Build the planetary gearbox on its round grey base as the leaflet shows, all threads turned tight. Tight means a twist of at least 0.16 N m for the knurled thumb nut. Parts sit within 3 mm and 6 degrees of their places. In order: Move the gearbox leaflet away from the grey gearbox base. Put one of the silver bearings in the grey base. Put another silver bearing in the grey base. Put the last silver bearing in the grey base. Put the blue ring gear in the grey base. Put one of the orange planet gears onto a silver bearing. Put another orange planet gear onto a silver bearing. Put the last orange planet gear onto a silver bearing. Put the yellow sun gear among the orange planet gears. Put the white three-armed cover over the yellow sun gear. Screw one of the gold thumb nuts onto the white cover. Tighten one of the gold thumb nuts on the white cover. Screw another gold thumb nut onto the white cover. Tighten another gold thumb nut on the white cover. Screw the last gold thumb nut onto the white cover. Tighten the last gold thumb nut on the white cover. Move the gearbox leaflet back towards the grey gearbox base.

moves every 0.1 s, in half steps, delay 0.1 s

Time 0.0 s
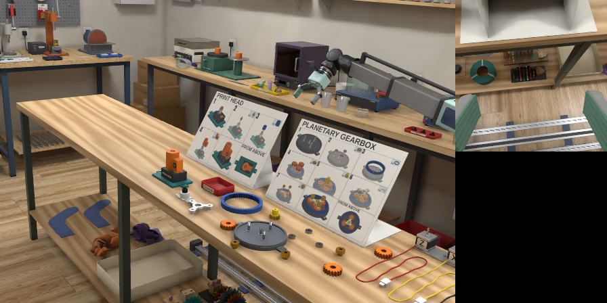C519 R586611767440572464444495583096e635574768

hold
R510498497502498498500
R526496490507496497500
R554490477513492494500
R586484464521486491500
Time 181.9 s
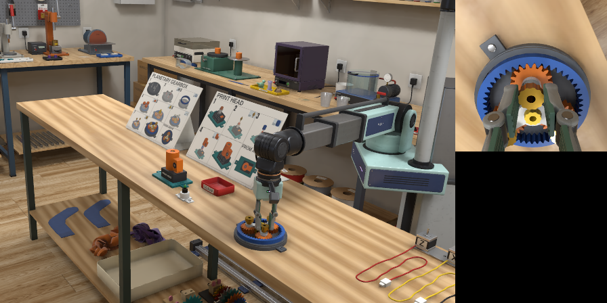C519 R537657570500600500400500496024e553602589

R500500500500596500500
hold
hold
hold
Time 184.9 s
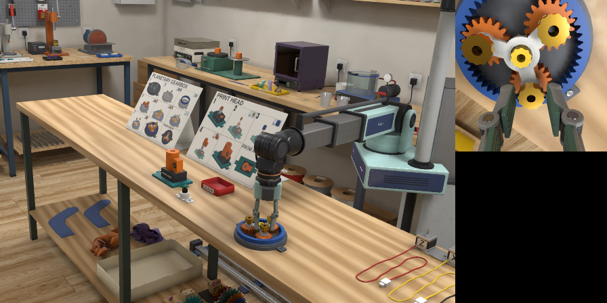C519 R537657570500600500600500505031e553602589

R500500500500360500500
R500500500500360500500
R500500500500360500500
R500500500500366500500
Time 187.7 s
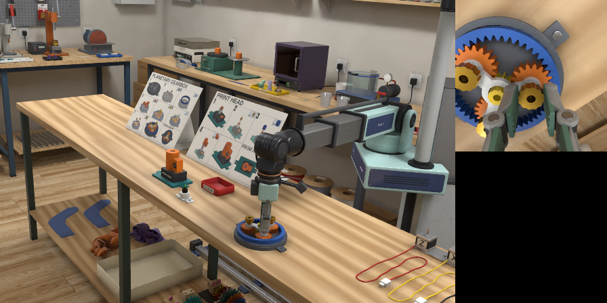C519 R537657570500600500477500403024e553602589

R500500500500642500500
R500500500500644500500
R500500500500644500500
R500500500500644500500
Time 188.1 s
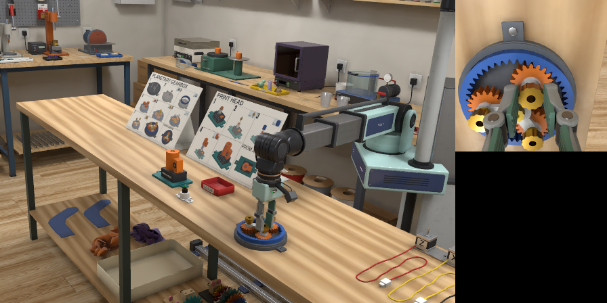C519 R537657570500600500416500445024e553602589

R500500500500644500500
R500500500500634500500
R500500500500594500500
R500500500500548500500
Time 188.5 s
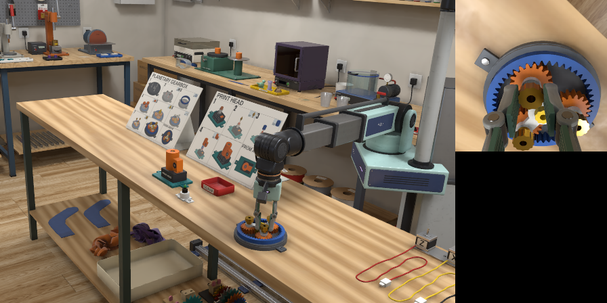C519 R537657570500600500404500528024e553602589

hold
hold
hold
R500500500500500500510
R500500500500500500507
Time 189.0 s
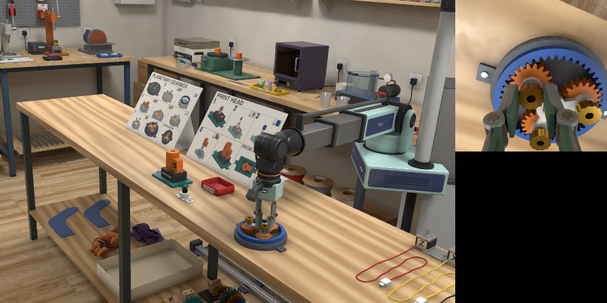C519 R537657570500600500412500548024e553602589

hold
hold
R500500500500492500500
R500500500500454500500
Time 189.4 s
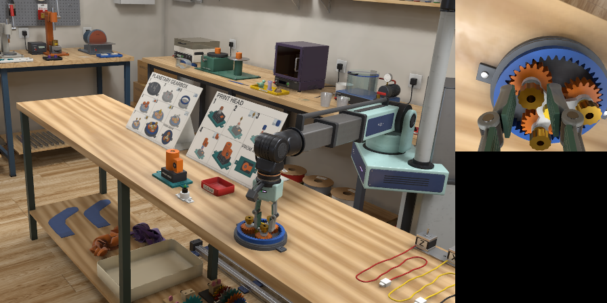C519 R537657570500600500412500548031e553602589

R500500500500408500500
R500500500500376500500
R500500500500364500500
R500500500500362500500
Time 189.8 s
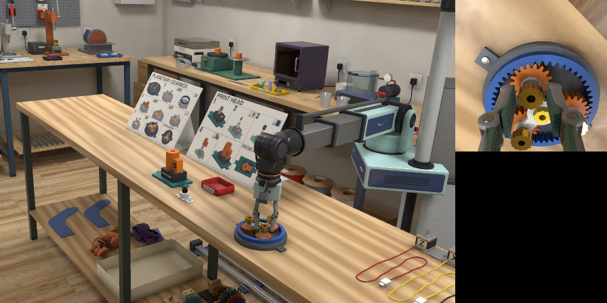C519 R537657570500600500400500506031e553602589

R500500500500362500500
R500500500500362500500
R500500500500362500500
R500500500500362500500
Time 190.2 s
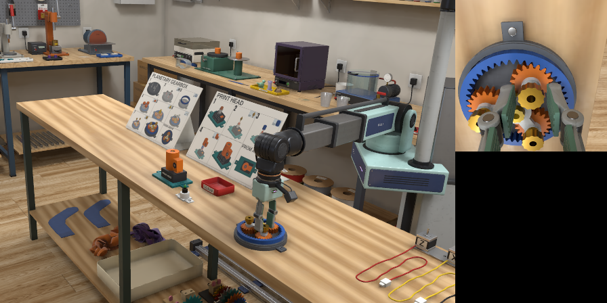C519 R537657570500600500429500429031e553602589

R500500500500362500500
R500500500500362500500
R500500500500360500500
R500500500500360500500
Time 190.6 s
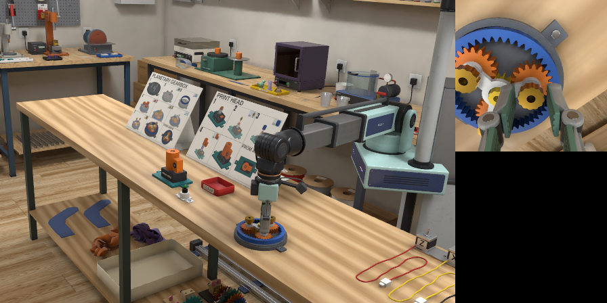C519 R537658570500600500506500400031e553602589

R500500500500362500500
R500500500500362500500
R500500500500362500500
R500500500500360500500
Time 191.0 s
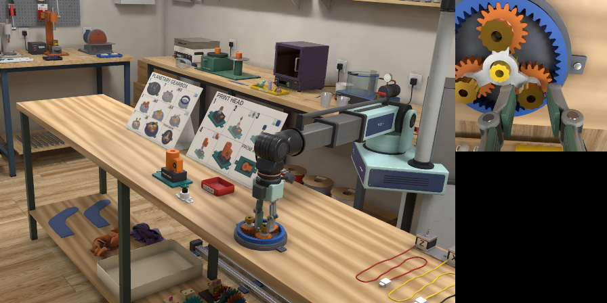C519 R537658570500600500579500439031e553602589

R500500500501362502500
R500500500501362502500
R500500500500362500500
R500500500500360500500
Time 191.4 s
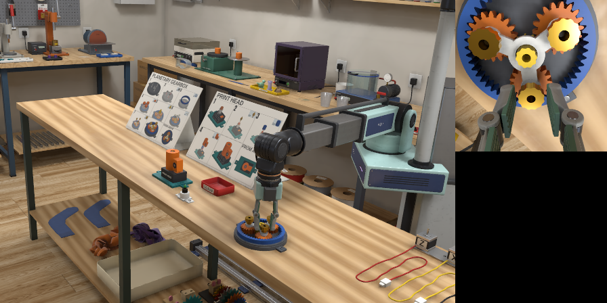C519 R537658570500600500598500518031e553602589

R500500500500368500500
R500500500500402500500
R500500500500444500469
R500500500500476500500
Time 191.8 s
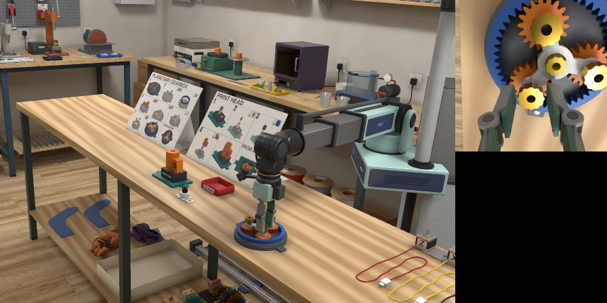C519 R537658570500600500557500582031e553602589

hold
hold
R500500500500508500500
R500500500500548500500
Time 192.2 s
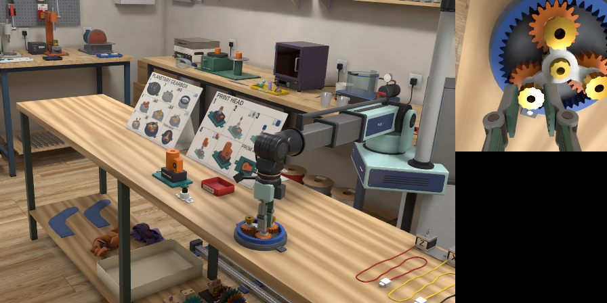C519 R537658570500600500548500588024e553602589

R500500500500594500500
R500500500500626500500
R500500500500636500500
R500500500500638500500
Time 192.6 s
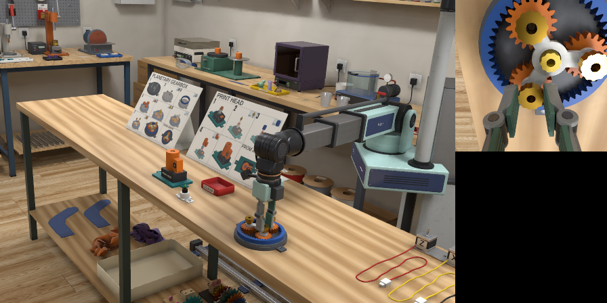C519 R537658570500600500581500558024e553602589

R500500500500640500500
R500500500500640500500
R500500500500640500500
R500500500500640500500
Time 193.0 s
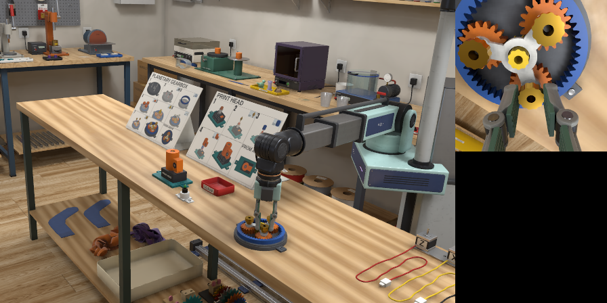C519 R537658570500600500597500477024e553602589

R500500500500640500500
R500500500500640500500
R500500500500640500500
R500500500500640500500
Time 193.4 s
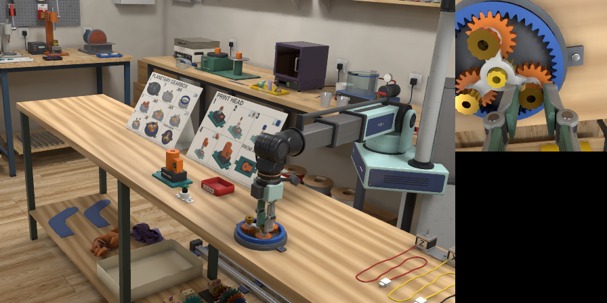C519 R537658570500600500547500412024e553602589

R500500500500640500500
R500500500500640500500
R500500500500640500500
R500500500500642500500
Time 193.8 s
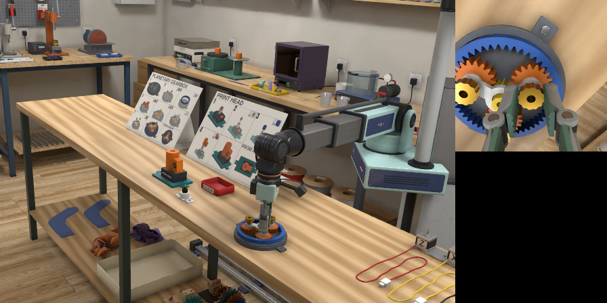C519 R537658570500600500464500407024e553602589

R500500500500642500500
R500500500500640500500
R500500500500640500500
R500500500500640500500
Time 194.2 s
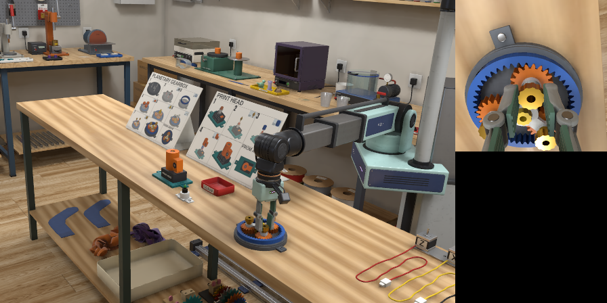C519 R537658570500600500406500466024e553602589

R500500500500632500500
R500500500500592500500
R500500500500548500500
hold
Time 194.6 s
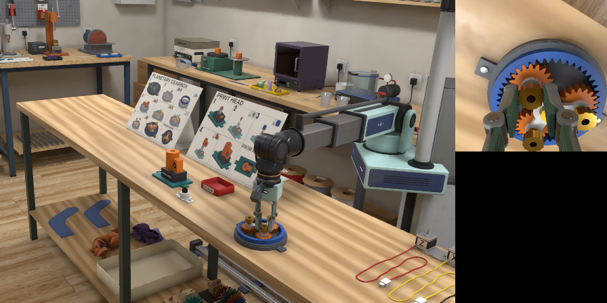C519 R537658570500600500409500542024e553602589

hold
hold
R500500500500500500510
R500500500500500500507
hold
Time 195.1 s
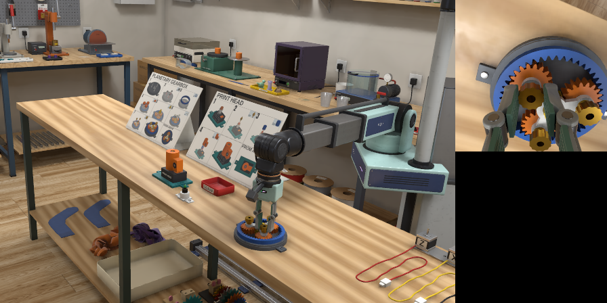C519 R537658570500600500412500548024e553602589

hold
R500500500500492500500
R500500500500452500500
R500500500500408500500
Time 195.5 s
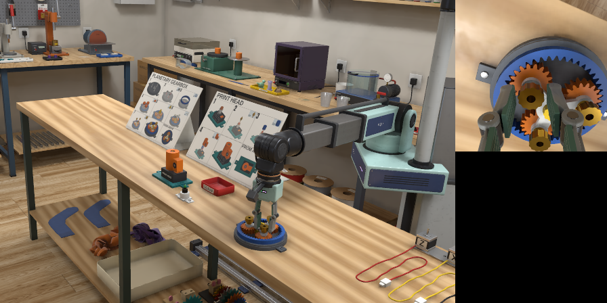C519 R537658570500600500411500545031e553602589

R500500500500376500500
R500500500500366500500
R500500500500362500500
R500500500500362500500
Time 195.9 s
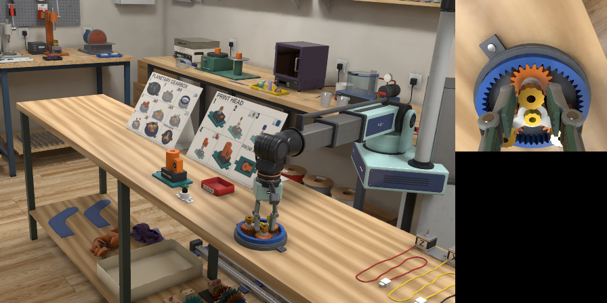C519 R537658570500600500403500474031e553602589

R500500500500362500500
R500500500500362500500
R500500500500360500500
R500500500500360500500
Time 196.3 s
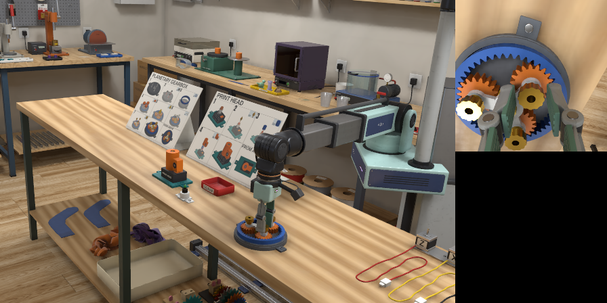C519 R537658570500600500455500411031e553602589

R500500500500362500500
R500500500500362500500
R500500500500362500500
R500500500500362500500
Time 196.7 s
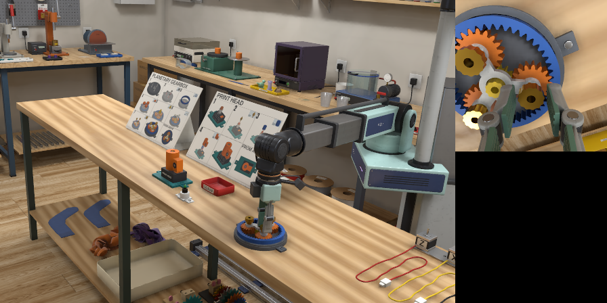C519 R537658570500600500537500407031e553602589

R500500500500362500500
R500500500500360500500
R500500500500360500500
R500500500500362500500
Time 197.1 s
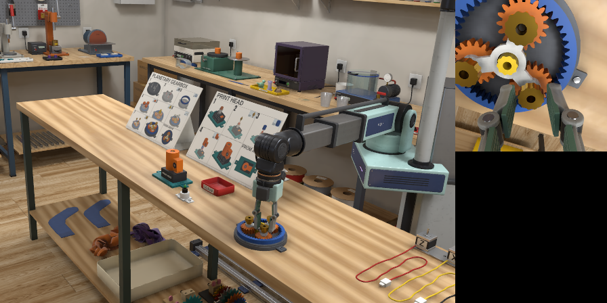C519 R537658570500600500597500477031e553602589

R500500500500362500500
R500500500500362500500
R500500500500362500500
R500500500500368500500
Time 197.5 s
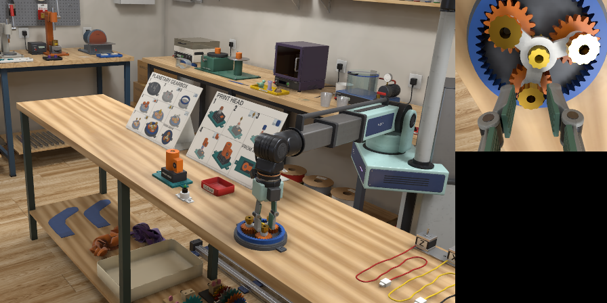C519 R537658570500600500587500549031e553602589

R500500500500402500500
R500500500500442500469
hold
hold
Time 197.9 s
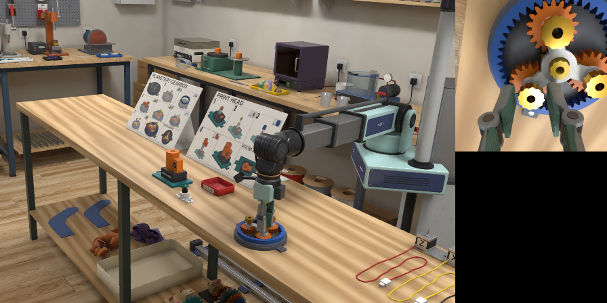C519 R537658570500600500549500587031e553602589

hold
hold
hold
R500500500500506500500
R500500500500546500500
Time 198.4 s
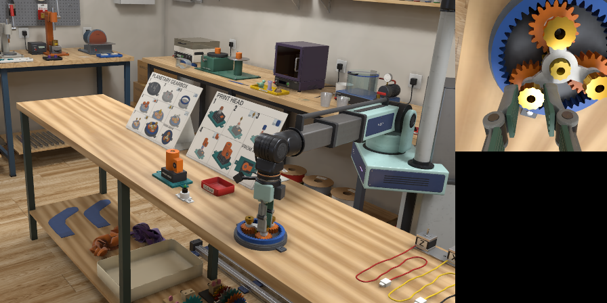C519 R537658570500600500548500588024e553602589

R500500500500590500500
R500500500500624500500
R500500500501634502500
R500500500501638502500
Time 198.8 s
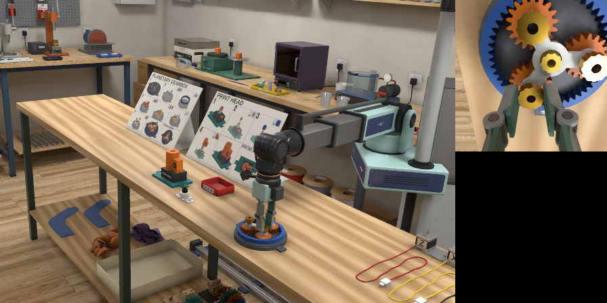C519 R537658570500600500581500559024e553602589

R500500500500638500500
R500500500500638500500
R500500500500638500500
R500500500500638500500
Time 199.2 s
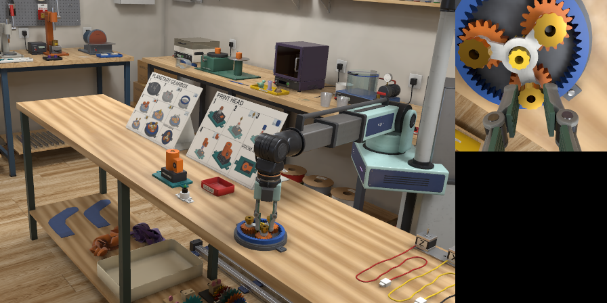C519 R537658570500600500598500479024e553602589

R500500500500638500500
R500500500500638500500
R500500500500638500500
R500500500500638500500
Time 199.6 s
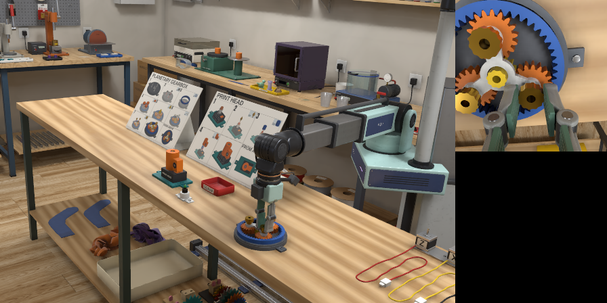C519 R537658570500600500550500413024e553602589

R500500500500636500500
R500500500500636500500
R500500500500638500500
R500500500500638500500
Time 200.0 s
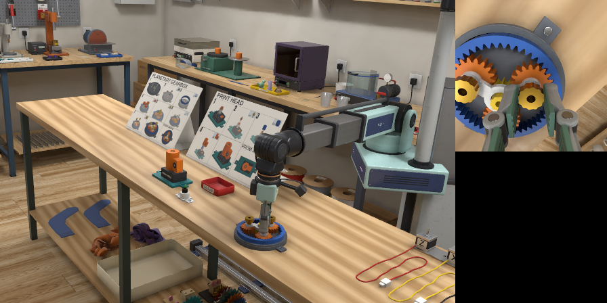C519 R537658570500600500459500409024e553602589

R500500500500634500500
R500500500500614500500
R500500500500592500500
R500500500500576500500
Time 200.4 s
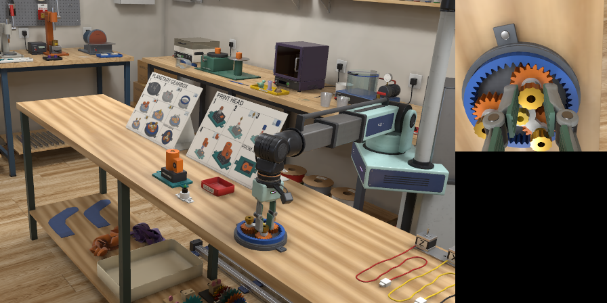C519 R537658570500600500410500456024e553602589

R500500500500570500500
R500500500500570500500
R500500500500566500500
R500500500500546500500
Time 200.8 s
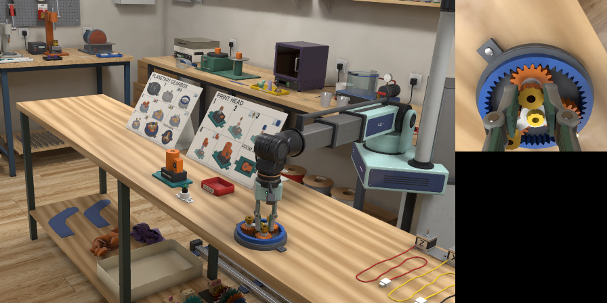C519 R537658570500600500400500499024e553602589

R500500500500524500500
hold
hold
hold
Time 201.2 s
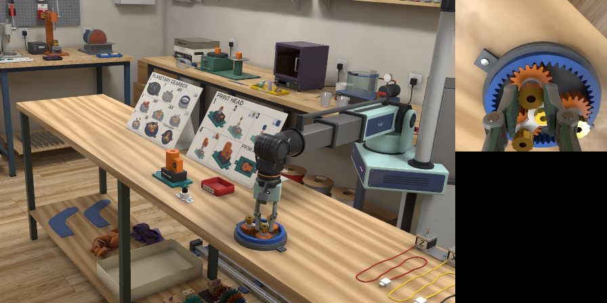C519 R537658570500600500402500518024e553602589

R500500500500504500510
R500500500500504500508
hold
hold
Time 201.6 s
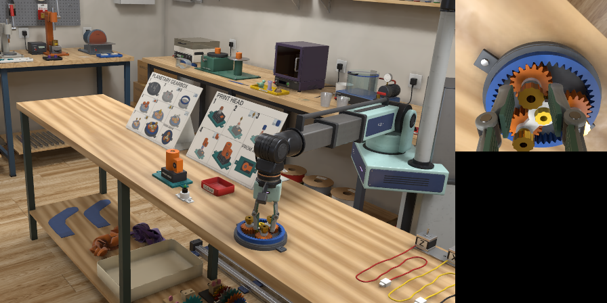C519 R537658570500600500402500520032e553602589

hold
hold
R500488500
R500470500
R500442500498500501500
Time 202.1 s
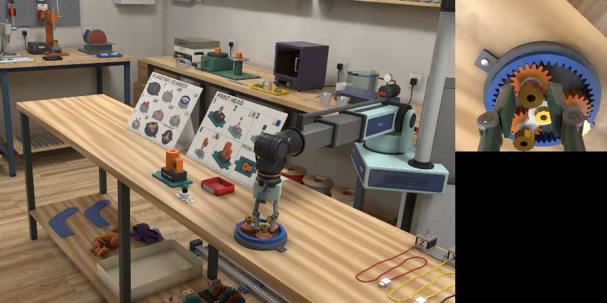C519 R537657570500600500402500520032e553602589

R498420504495500504500
R490402524490498510500
R482394550487494517500
R471390586485492523500
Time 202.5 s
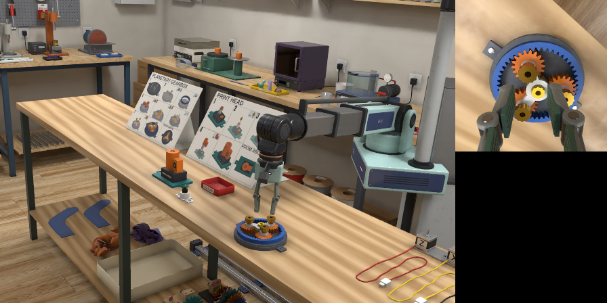C519 R536643572496600496402497519032e554591592

R463390613486490525500
R456390633488488528500
R455390642491488529500
R453390643496488528500
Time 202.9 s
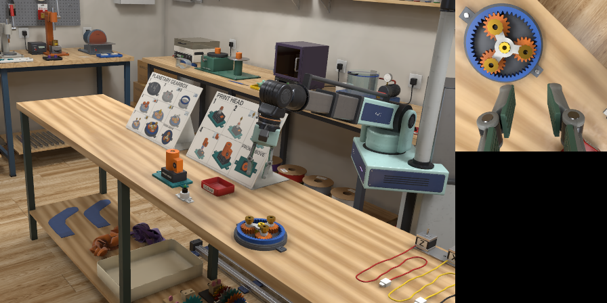C519 R529623592482597487402483514032e557575613

R453390643500488524500
R451390644506488518500
R454394645509488513500
R454408645513488508500
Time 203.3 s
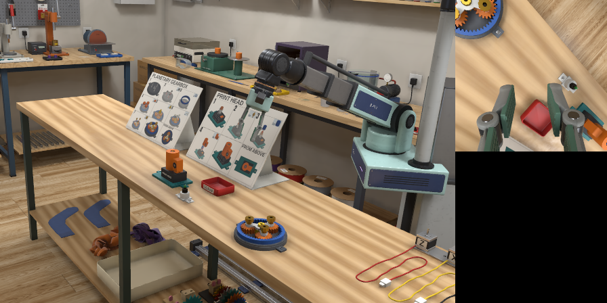C519 R521603617470594485405470507032e558561637

R454428645515488507500
R454456645514488505500
R454478645512488503500
R454492645511488502500
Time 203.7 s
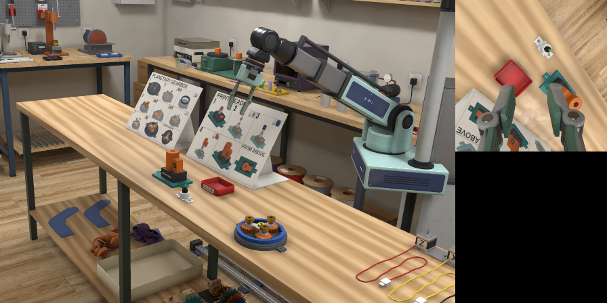C519 R513591643467594489406467497032e552549657

R454498645511488502500
R454500645511488502500
R456502643510488503500
R456502643508488501500
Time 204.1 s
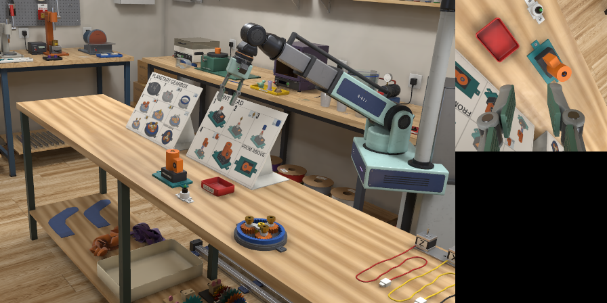C519 R505591668467594492407466488032e546548677

R456502643506488501500
R456500643506486501500
R455500642504486502500
R455500642504486502500
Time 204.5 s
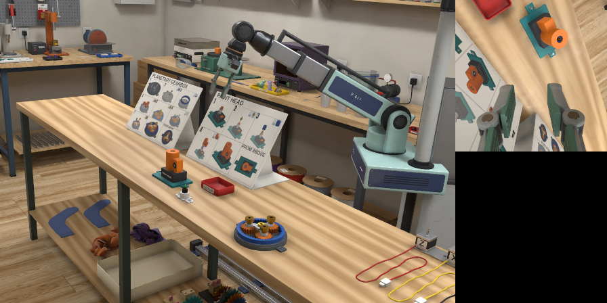C519 R497591694467594492408466479032e539548698

R455500642502488503518
R456498643502486503500
R456498643501486504500
R456500643501486504500
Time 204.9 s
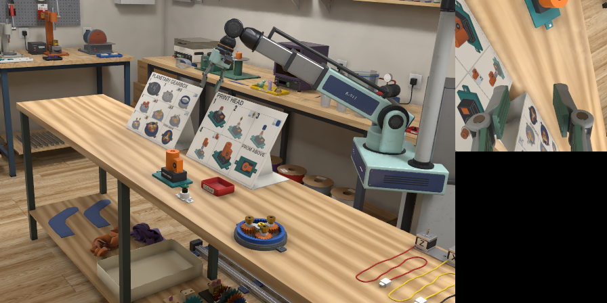C519 R489591719466594490411465471051e532548720

R455502642499488506500
R456500641500488507500
R457498642500486507500
R456498643499486508500
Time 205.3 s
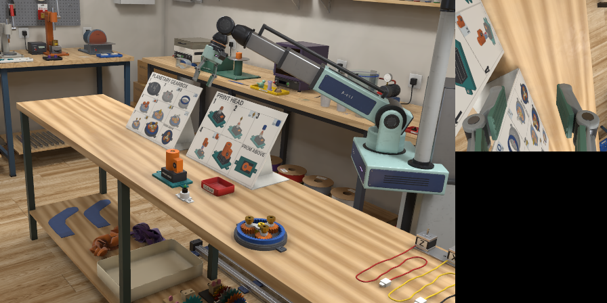C519 R481591744464592487415461464050e524548744

R456500643499486508500
R455502642499486508500
R455500642499486508500
R455500642497486507500
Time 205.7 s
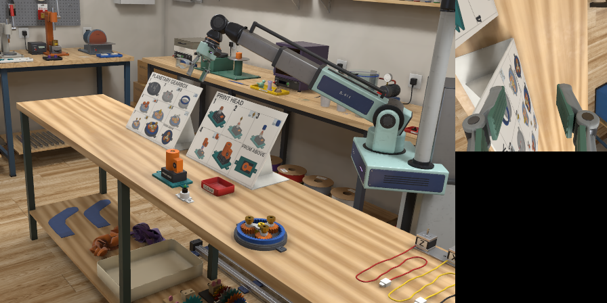C519 R473591769461590482421457457050e518549768

R456500643497488507500
R457500642498488504500
R457500642497486502500
R455502642496486501500
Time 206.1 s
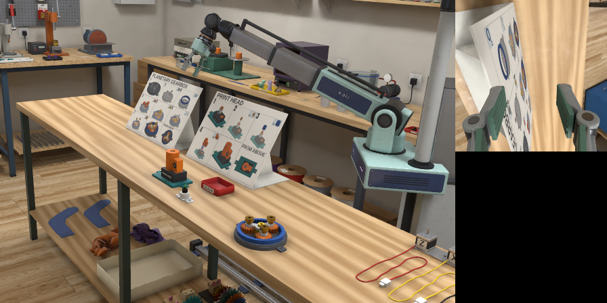C519 R465590795459588477426453451050e510549793

R455504639493486500500
R462510624494488502500
R469516604494490502500
R479520570
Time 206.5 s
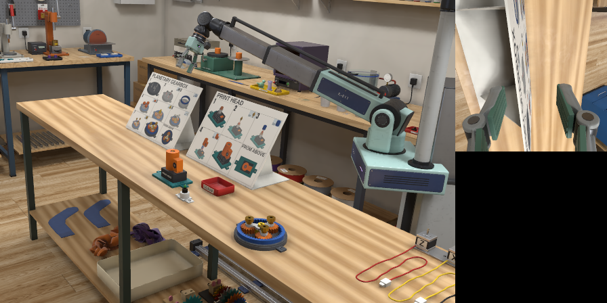C519 R456592820461587470431451447050e498550824

R488516538
hold
hold
hold
